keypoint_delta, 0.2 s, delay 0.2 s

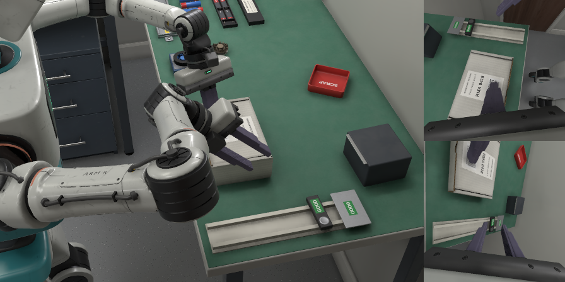R 88 891 835, 68 72 15, 70 -70 15, 40. L 10 977 1009, 22 91 -34, -84 0 -54, 0. Base. Camera 1061, 0 71 70, 100 0 0

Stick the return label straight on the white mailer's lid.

R501500500500500500500500500 L501487505464500478532500522 B500500500
